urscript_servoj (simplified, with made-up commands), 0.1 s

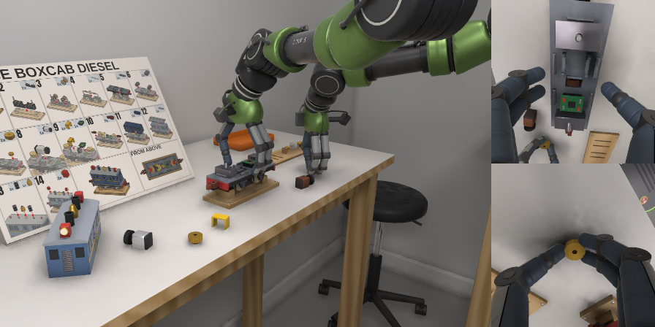R joints -10 2 75 -34 -55 -118, 498 -194 19, -4 3 -100, -78 62 5, 14, tips 0 -16 144, 12 15 145, -12 15 146. L joints -28 14 67 -21 -48 -144, 555 4 66, -3 0 -100, 100 -3 -3, 65, tips 0 42 145, 12 -40 147, -12 -40 147. Torso joints 843. Base. Camera 26 689 351, 58 -76 -31, -79 -61 2
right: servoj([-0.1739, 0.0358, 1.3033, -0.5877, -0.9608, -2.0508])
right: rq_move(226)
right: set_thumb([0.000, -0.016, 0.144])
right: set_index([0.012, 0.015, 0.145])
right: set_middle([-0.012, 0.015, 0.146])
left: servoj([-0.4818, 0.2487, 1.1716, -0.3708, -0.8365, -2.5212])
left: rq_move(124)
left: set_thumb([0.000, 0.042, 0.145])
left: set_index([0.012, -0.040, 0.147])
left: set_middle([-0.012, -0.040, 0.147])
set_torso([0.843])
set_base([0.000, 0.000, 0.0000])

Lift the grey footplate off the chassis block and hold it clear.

right: servoj([-0.1740, 0.0349, 1.3046, -0.5877, -0.9611, -2.0508])
right: rq_move(255)
right: set_thumb([0.000, -0.007, 0.141])
right: set_index([0.012, 0.009, 0.143])
right: set_middle([-0.012, 0.007, 0.143])
left: servoj([-0.4823, 0.2549, 1.1335, -0.3826, -0.8053, -2.5026])
left: rq_move(121)
left: set_index([0.012, -0.041, 0.147])
left: set_middle([-0.012, -0.041, 0.147])
